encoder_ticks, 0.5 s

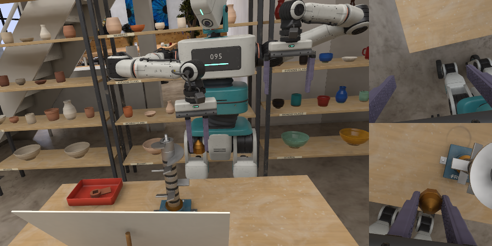R joints 94 23 -93 94 94 -88 -116, 459 -62 212, 0 1 -100, 13 -99 -1, 39. L joints 138 64 -108 130 -58 97 -115, 300 249 358, 0 0 -100, 0 -100 0, 128. Torso joints 394. Base. Camera 1204 22 587, -92 -16 -35, -14 99 -8
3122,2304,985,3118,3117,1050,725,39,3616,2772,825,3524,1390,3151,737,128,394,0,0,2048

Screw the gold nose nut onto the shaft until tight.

3217,2326,1048,2999,3197,925,449,30,3617,2772,825,3523,1390,3152,737,128,394,0,0,2048
